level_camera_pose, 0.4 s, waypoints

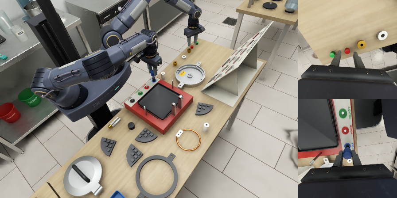R -64 726 766, 0 100 0, -72 0 69, 27. L 205 811 1112, 0 100 0, -91 0 -42, 38. Base. Camera 1692, -9 78 62, 99 12 0
R484681442500600500428500569027 L551703528500600500409500458038 B500500500

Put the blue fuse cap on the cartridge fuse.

R484682442500600500428500569000
